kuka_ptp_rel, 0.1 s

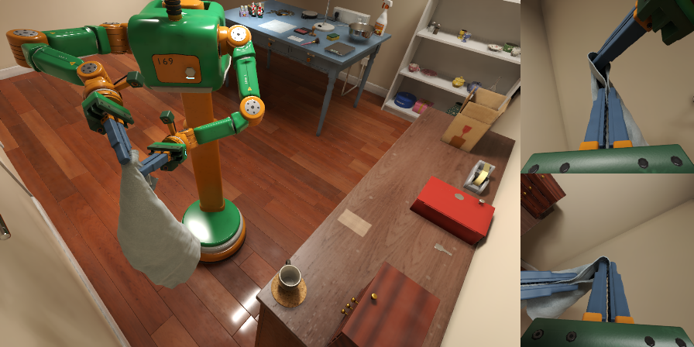R joints 103 37 -101 105 23 -38 -153, 551 -14 1218, 85 47 -23, 44 -40 80, 2. L joints 53 16 -87 87 -64 -65 -75, 531 -13 1159, 91 -22 36, -20 -97 -10, 3. Torso joints 892. Camera 908 200 1554, -69 6 -72, 4 100 5

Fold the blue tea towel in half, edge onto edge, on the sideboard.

R: PTP_REL {A1 -0.06, A2 -0.01, A3 0.01, A4 0.00, A5 -0.07, A6 -0.01, A7 0.03}
R: GRIP(0.0)
L: PTP_REL {A1 1.07, A2 2.32, A3 -0.56, A4 1.26, A5 0.00, A6 2.78, A7 2.40}
L: GRIP(0.0)
